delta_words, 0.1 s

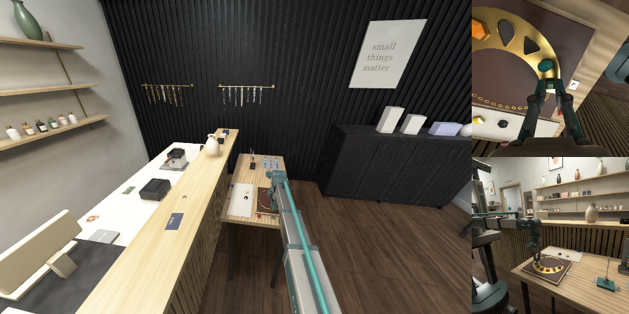R 238 750 710, 0 100 0, 20 0 -98, 16. Camera 795, 0 49 87, 100 0 0

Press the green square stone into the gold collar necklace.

R down 5 close 16
